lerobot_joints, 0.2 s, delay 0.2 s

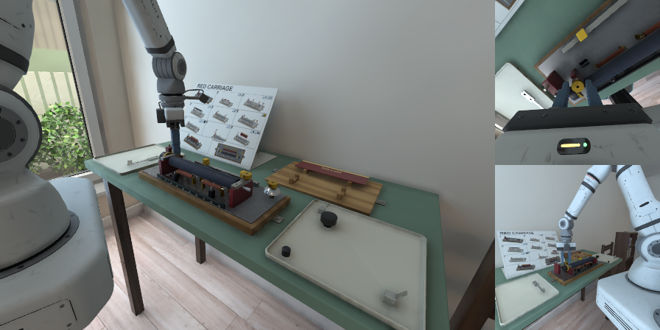R joints -37 20 125 1 35 51, 389 251 96, -1 1 -100, -24 -97 0, 31. Torso joints 467. Base. Camera 179 -402 307, 55 75 -37, 81 -58 4
{"j1.pos": -37.0, "j2.pos": 19.9, "j3.pos": 125.3, "j4.pos": 0.7, "j5.pos": 34.9, "j6.pos": 50.6, "grip.pos": 28, "t1.pos": 467.2, "forward.pos": 0.0, "left.pos": 0.0, "turn_left.pos": 0.0}

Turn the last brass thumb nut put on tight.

{"j1.pos": -37.3, "j2.pos": 20.0, "j3.pos": 124.9, "j4.pos": -0.4, "j5.pos": 35.6, "j6.pos": 1.1, "grip.pos": 28, "t1.pos": 467.2, "forward.pos": 0.0, "left.pos": 0.0, "turn_left.pos": 0.0}
